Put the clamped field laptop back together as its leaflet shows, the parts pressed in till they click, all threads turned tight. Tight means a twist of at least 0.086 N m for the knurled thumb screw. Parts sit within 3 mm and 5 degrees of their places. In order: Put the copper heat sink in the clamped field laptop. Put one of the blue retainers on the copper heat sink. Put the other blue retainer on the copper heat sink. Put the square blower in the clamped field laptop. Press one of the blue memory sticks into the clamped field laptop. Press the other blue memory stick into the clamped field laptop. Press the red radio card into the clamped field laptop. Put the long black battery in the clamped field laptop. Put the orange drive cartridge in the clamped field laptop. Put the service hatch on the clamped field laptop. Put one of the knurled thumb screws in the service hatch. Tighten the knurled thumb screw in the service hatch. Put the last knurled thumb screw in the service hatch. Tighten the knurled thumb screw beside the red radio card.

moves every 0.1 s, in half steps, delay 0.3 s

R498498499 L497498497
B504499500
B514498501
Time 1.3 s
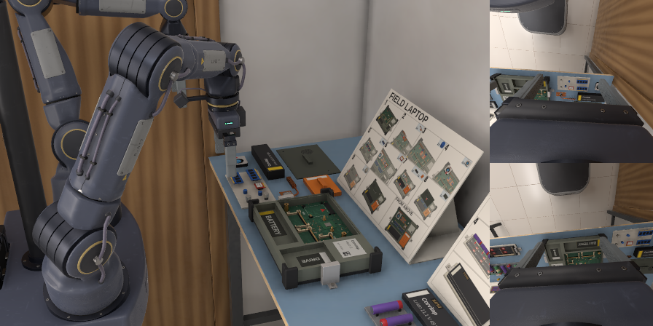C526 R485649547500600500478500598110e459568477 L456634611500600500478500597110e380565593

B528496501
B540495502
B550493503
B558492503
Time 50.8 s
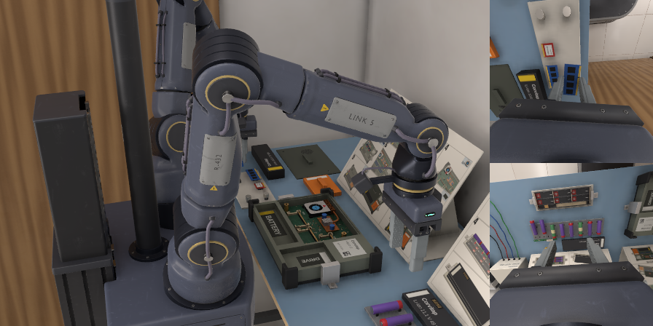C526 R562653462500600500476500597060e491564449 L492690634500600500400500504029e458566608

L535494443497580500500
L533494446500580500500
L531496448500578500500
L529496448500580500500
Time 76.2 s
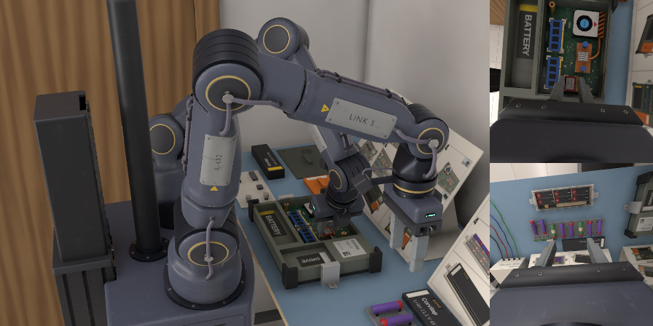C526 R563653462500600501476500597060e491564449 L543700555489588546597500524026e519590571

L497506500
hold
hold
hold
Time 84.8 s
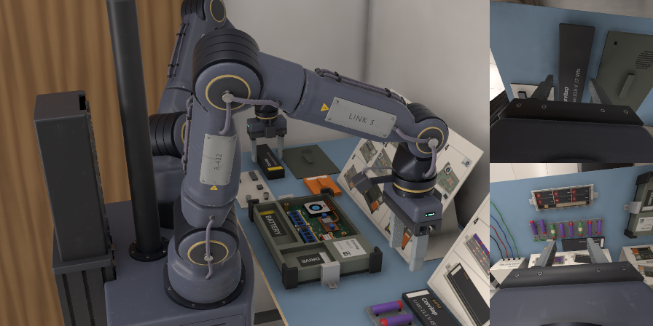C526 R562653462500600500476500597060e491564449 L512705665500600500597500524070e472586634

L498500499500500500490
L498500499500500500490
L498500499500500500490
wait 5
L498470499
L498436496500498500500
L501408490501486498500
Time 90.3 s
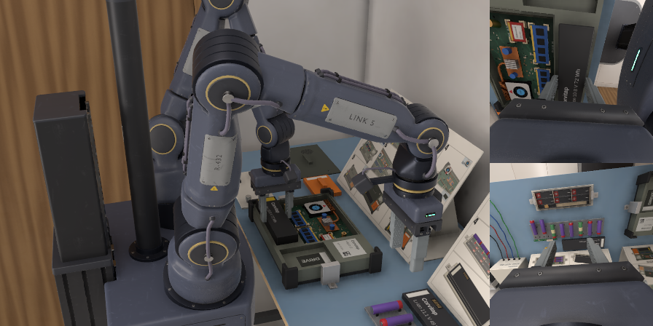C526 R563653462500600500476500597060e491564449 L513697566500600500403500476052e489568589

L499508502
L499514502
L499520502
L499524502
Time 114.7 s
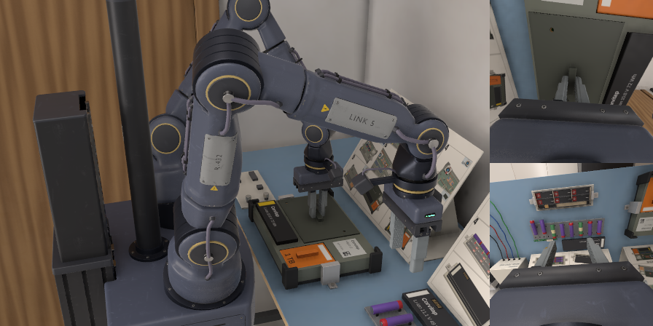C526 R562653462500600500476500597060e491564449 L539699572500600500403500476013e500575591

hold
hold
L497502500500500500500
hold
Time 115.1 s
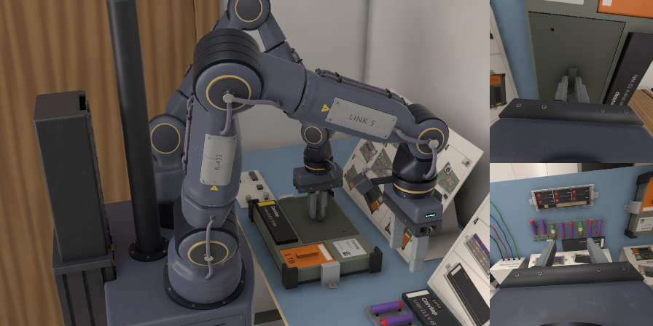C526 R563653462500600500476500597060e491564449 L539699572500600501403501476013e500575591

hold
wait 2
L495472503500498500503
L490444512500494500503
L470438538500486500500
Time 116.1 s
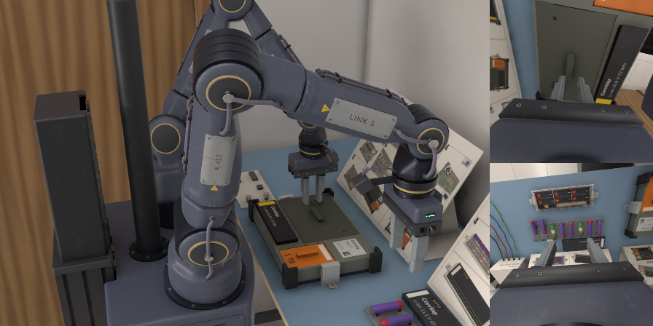C526 R562653462500600501476499597060e491564449 L533688579500600501406501467027e487569596

L425506597500464500500
L431518586500468500500
L445528571500476500500
L464536545500486500500
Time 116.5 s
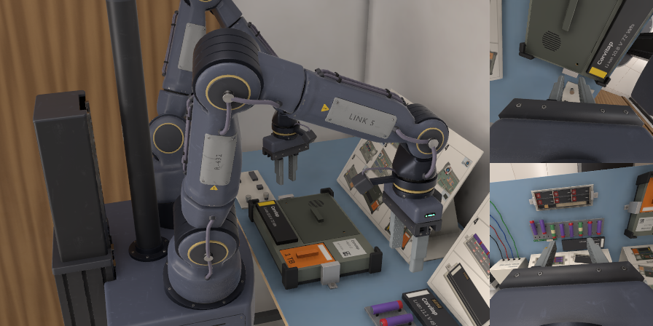C526 R562653462500600501476499597060e491564449 L518687600501600500418501443027e471565603

L479540524502490501500
L491526508
hold
hold
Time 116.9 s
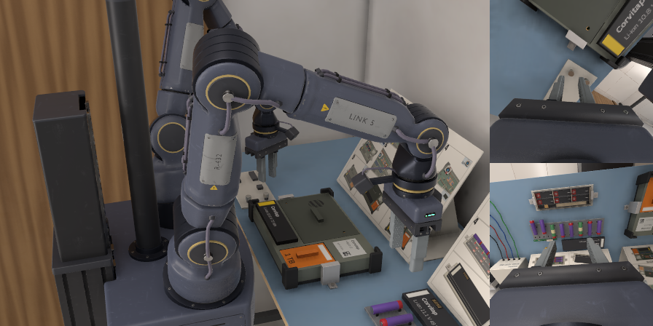C526 R563653462500600500476500597060e491564449 L510694611501600500426500432027e472567606

hold
L500514500e514508512
L500530500e532516515
L497536500e541518511
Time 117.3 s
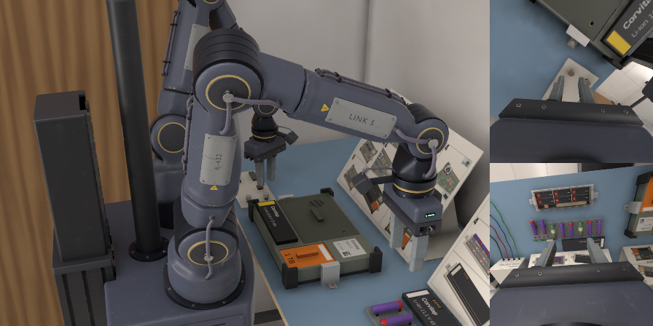C526 R562653462500600500476500597060e491564449 L509696611500600501427500432027e473567606

L497532500e538516508
L497524500e530514508
L497520500498500499500e526512504
L498512499e516508500
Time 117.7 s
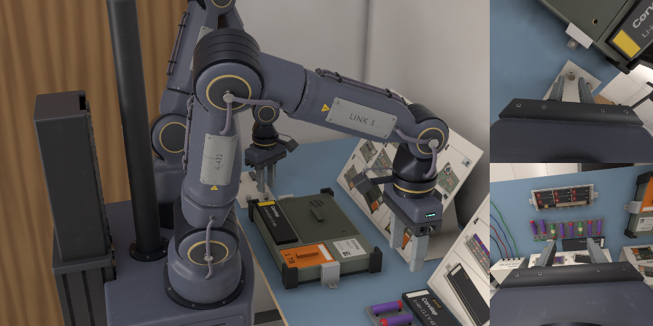C526 R563653462500600500476500597060e491564449 L509702611500600501427500432027e481571609

L498506499e507504501
Le502502501
hold
hold
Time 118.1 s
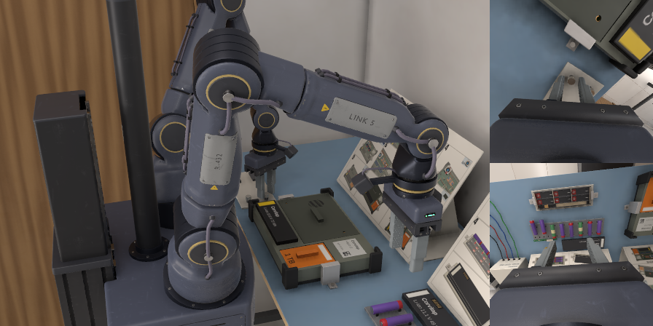C526 R563653462500600500476500597060e491564449 L509706611500600500427500432027e484573609

L500498500500500500473
hold
hold
hold
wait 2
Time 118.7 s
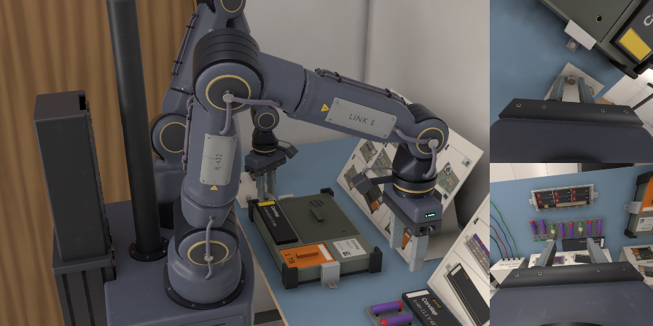C526 R563653462500600500476500597060e491564449 L509706611500600500427500432015e484573609

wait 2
L497470500
L498440499
L503416487500496500500
L512414474500490500500
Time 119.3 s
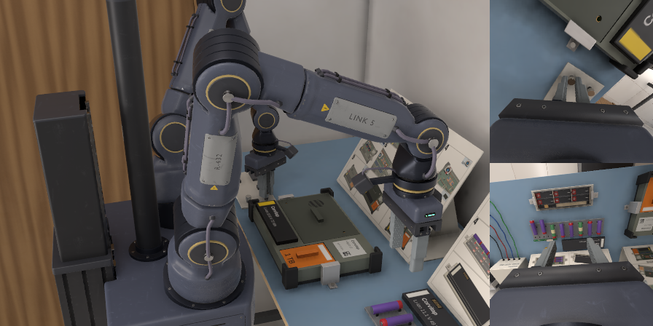C526 R563653462500600500476500597060e491564449 L509704611500600500427500432014e482571609

L532438441500480500500
L547474414499474502500
L550506411500474503500
L542524423500478500500
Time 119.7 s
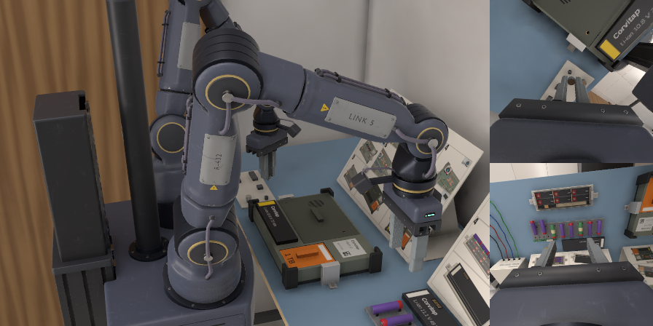C526 R562653462500600500476500597060e491564449 L513687605501600500432501426014e467565604

L523538454498488499500
L507540482498494499500
L500528497
hold
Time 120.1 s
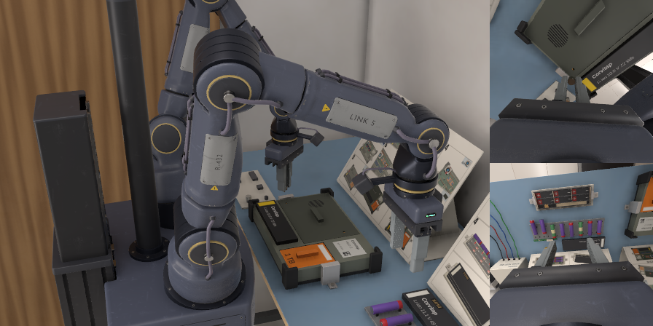C526 R563653462500600500476500597060e491564449 L521692589500600500444500417014e481566597

L497500500
hold
hold
L499502502
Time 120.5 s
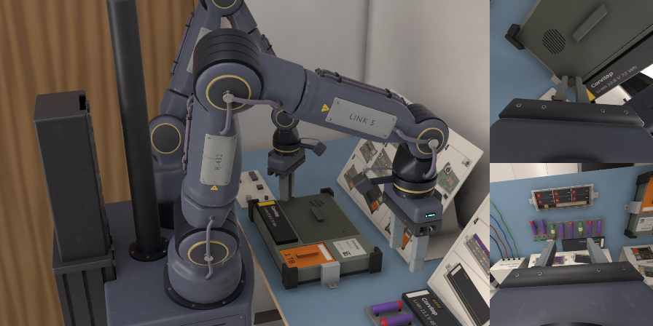C526 R562653462500600500476500597060e491564449 L521695589500600500445500416014e485568597

L499504502
L499508502e512502489
L497510500e516502485
L497508500
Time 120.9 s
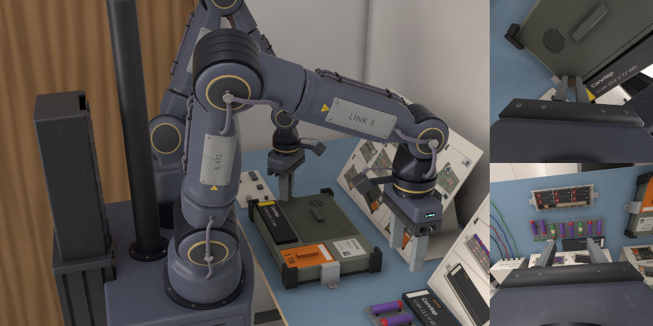C526 R563653462500600500476500597060e491564449 L521696589500600500445500417014e485568597

L497506500
hold
hold
hold
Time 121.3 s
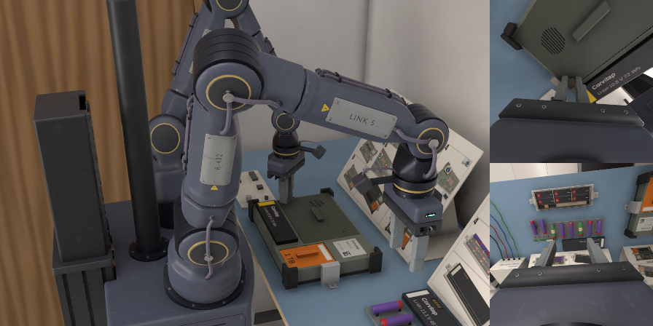C526 R563653462500600500476500597060e491564449 L521698589500600500445500417014e488568595

hold
hold
L497500500
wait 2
L497500500501548498500
L496500499501596498500
L496500499500616500500
L496500499499618502500
L496500499499618502500
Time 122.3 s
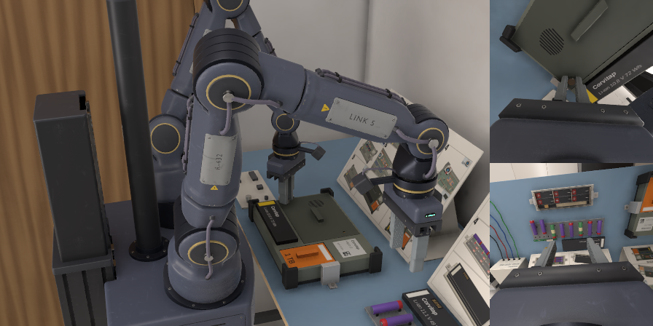C526 R563653462500600500476500597060e491564449 L521698589501600500420501440014e487569597

L496500499500614500500e494512537
L496500499500614500500
L496500499502616501500
L496500499502618501500
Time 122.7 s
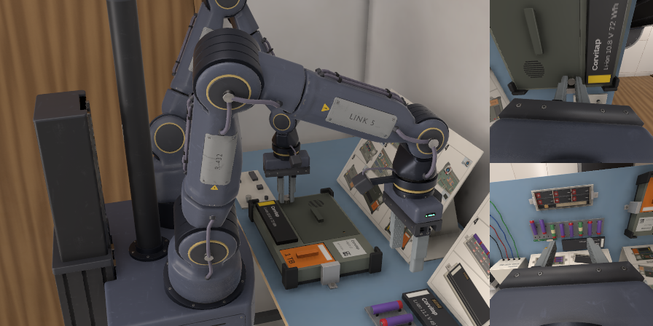C526 R563653462500600500476500597060e491564449 L522698589501600500401501511014e486571604

L496500499499618502500
L494500500499614502500
L494500500502616501500
L494500500502616501500
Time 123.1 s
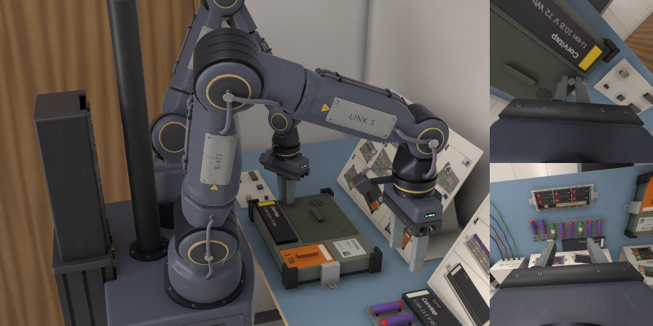C526 R563653462500600500476500597060e491564449 L522698589501600500444500583014e485573610

L494500500502616501500e497518531
L494500500502616501500
L494500500502614501500
L494500500502616501500
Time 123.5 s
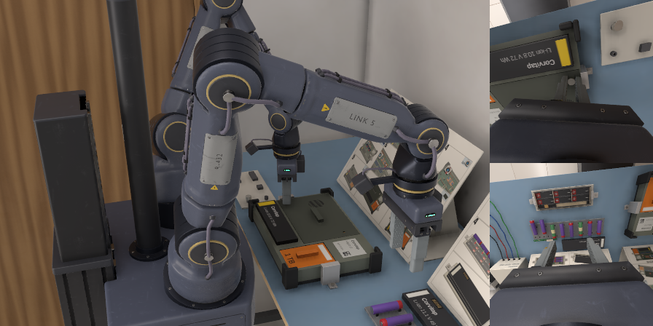C526 R563653462500600500476500597060e491564449 L522698589500600500526500597014e484576616

L494500500502616501500
L494500500500616500500
L494500500500616500500
L496500502502618501500e497522529
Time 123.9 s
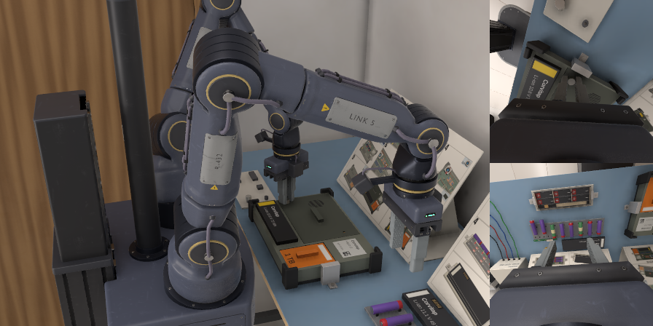C526 R563653462500600500476500597060e491564449 L522698589500600500590500544014e483579621

L496500502502616501500
L496500502500618500500
L496500502500614500500
L496500502502618501500
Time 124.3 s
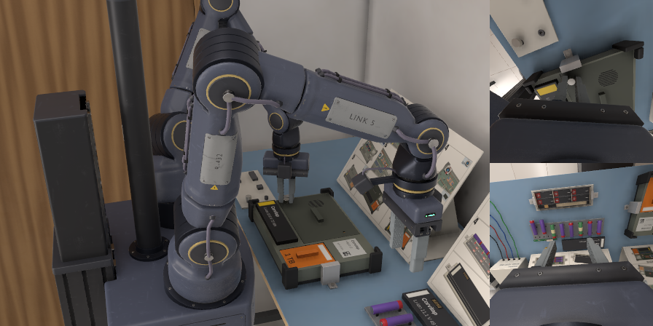C526 R563653462500600500476500597060e491564449 L521698589500600500591500460014e482583626

L496500502502608501510
L497500500500566500508
L497500500500526500500
hold
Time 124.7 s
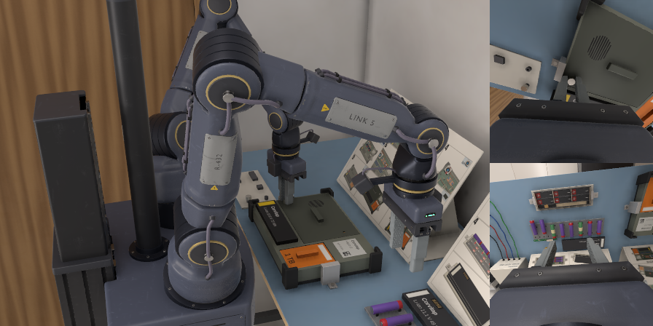C526 R563653462500600500476500597060e491564449 L521698589500600500530500405014e481586630

L497500500500492500500
L498500499500450500500e503498497
L498498499500406500500
L498498499500384500500
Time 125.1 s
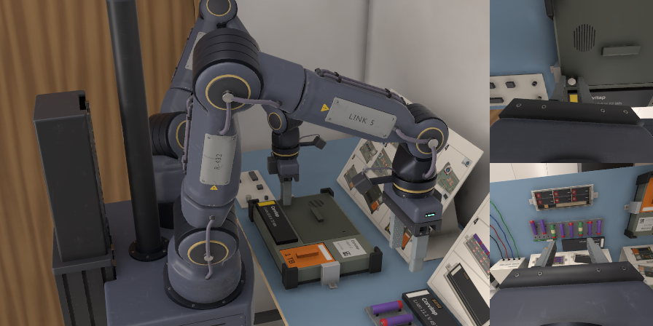C526 R562653462500600500476500597060e491564449 L521698589500600500512500401022e481587631

L497498500500378500500
L497500500500378500500
L497500500500380500500
L498498499500382500500
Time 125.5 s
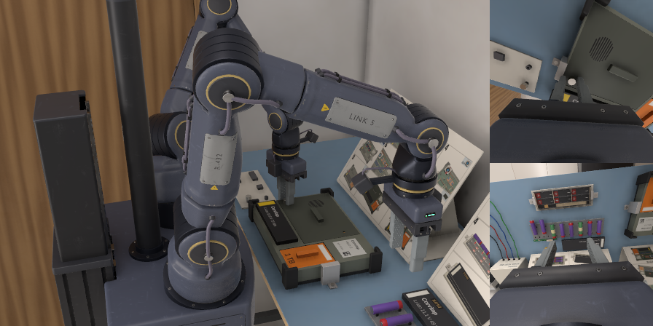C526 R563653462500600500476500597060e491564449 L521698589500600500570500429022e482583627

L498498499500380500500e506488481
L499498502500382500500
L499500502500382500500
L498500499500380500500
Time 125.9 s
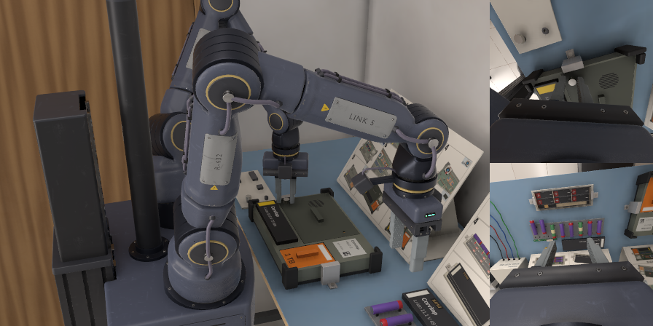C526 R563653462500600500476500597060e491564449 L521698589500600500599500510022e483580622

L498498499500380500500
L497498500500380500500
L492498503500378500500
L497498500500382500500
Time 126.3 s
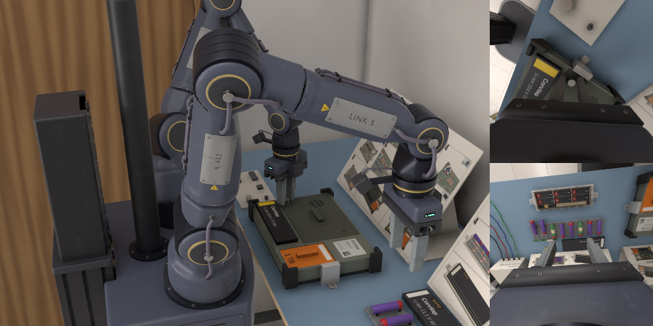C526 R563653462500600500476500597060e491564449 L522698589500600500556500583022e484576617

L498500499499380502500e506492481
L500500500500382500500
L499500502500380500500
L497498500500380500500
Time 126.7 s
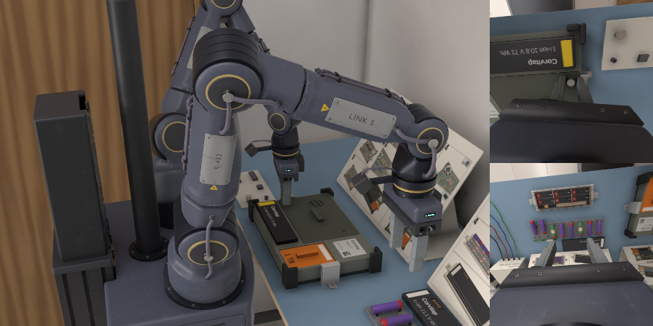C526 R562653462500600500476500597060e491564449 L521698589500600500471500596022e485574611

L498498499500380500500
L498498499500380500500
L498500499501380498500
L497500500501382498500e506492471
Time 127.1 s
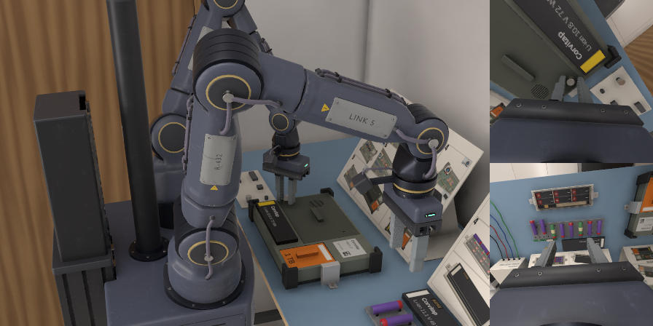C526 R563653462500600500476500597060e491564449 L521698589500600500407500538022e486571605

L497498500500380500500
L497498500500378500500
L498500499500390500478e513490448
L499500502500430500500
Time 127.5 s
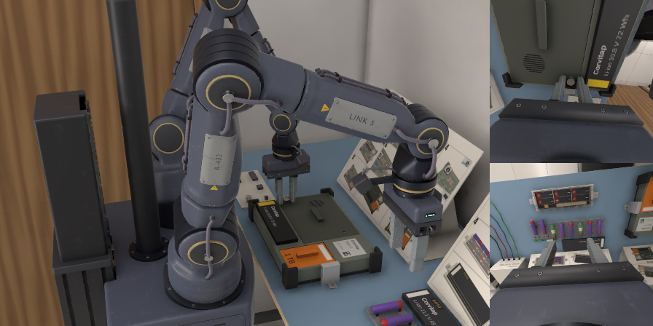C526 R563653462500600500476500597060e491564449 L521698589500600500412500452022e487569598

L499498502
hold
hold
L497498500500500500500
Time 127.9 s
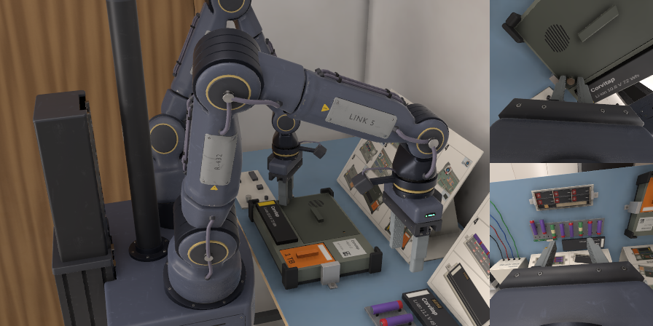C526 R563653462500600500476500597060e491564449 L521698589500600500459500409015e489568591

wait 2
L497498500500548500500e500500500
L497498500500598500500
L497500500500616500500
L496500499500616500500
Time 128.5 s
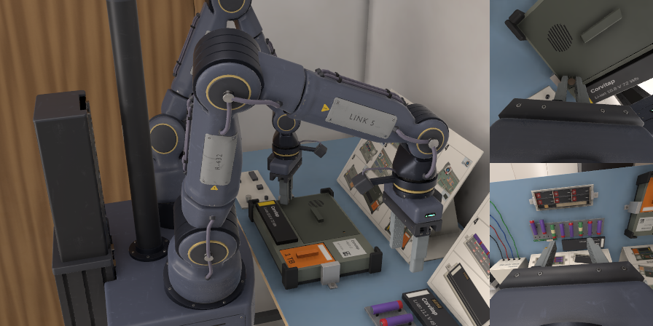C526 R563653462500600500476500597060e491564449 L521698589500600500456500410014e489568591

L496500499500620500500
L496500499500618500500
L496500499499618502500
L496500499499618502500
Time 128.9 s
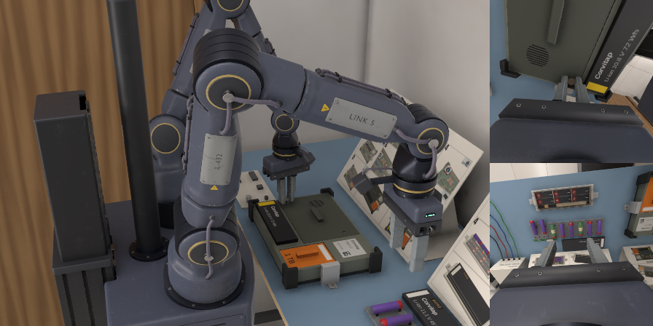C526 R563653462500600500476500597060e491564449 L521698589500600500401500485014e487569598

L494500498499618502500
L494500498500618500500
L494500498500620500500e493514539
L493500499499620502500
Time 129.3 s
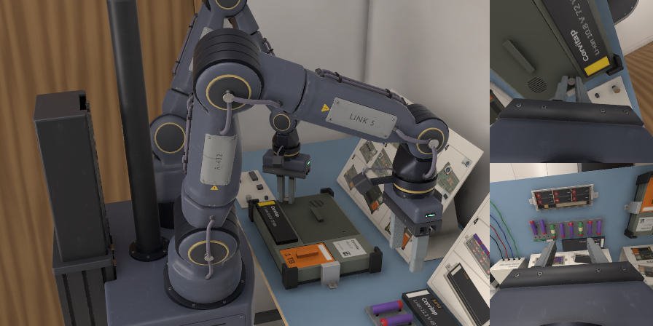C526 R563653462500600500476500597060e491564449 L522698589500600500418500557014e486571604

L493500499500618503500
L493500499502618501500
L494500500502618501500
L494500500500618503500
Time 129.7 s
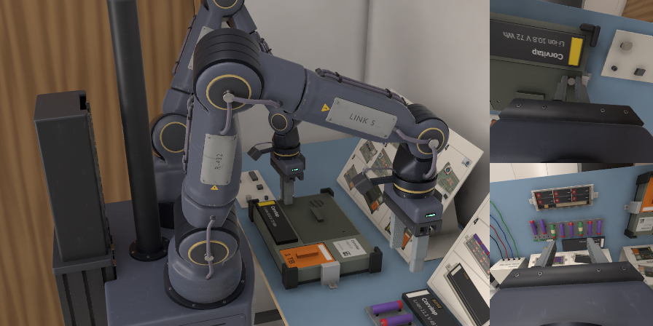C526 R563653462500600500476500597060e491564449 L522698589501600500492500600014e485574612

L494500500502618501500
L493500502500616500500
L493500502500618500500
L493500502502618501500
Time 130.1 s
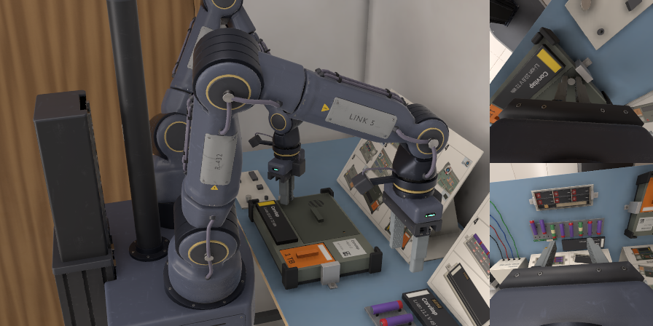C526 R563653462500600500476500597060e491564449 L522698589500600500571500571014e484576617

L496500502502618501500
L496500502502616501500e497518529
L496500502500618500500
L496500502500616500500
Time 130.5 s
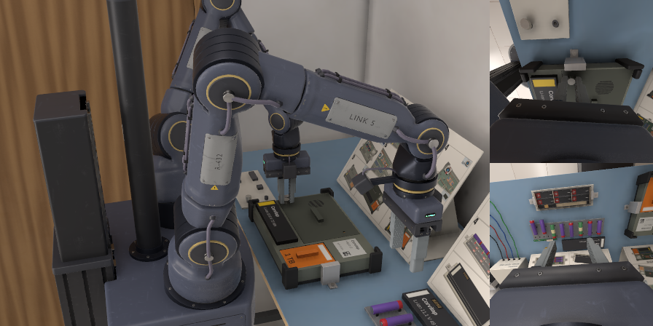C526 R563653462500600500476500597060e491564449 L521698589500600500600500491014e483579622

L496500502500618500500
L496500502500608500510
L496498502500570500508
L497498500500524500500
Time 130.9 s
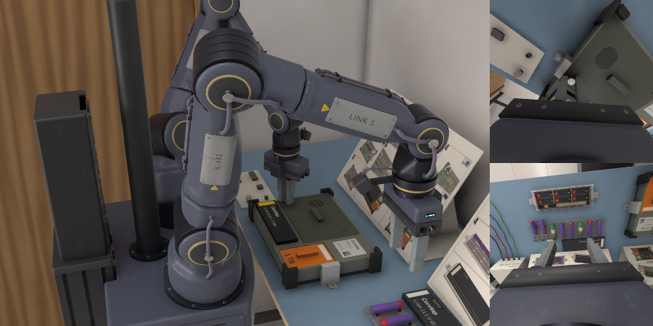C526 R563653462500600500476500597060e491564449 L521698589500600500557500418014e482583627

hold
hold
hold
L500500500500492500500
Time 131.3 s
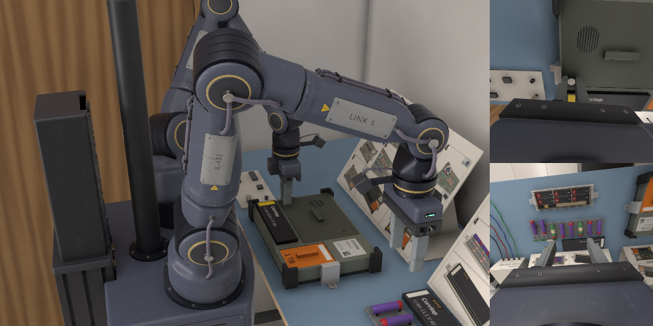C526 R563653462500600500476500597060e491564449 L521698589500600500518500402022e482584628

L498500499500450500500
L498500499500406500500e503490487
L497500500500384500500
L497498500500382500500
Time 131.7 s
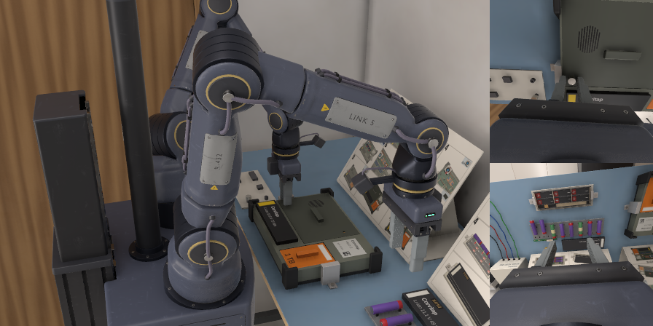C526 R563653462500600500476500597060e491564449 L521698589500600500525500403022e482584628

L497498500500380500500
L498498499500380500500
L498500499500382500500
L498500499500380500500
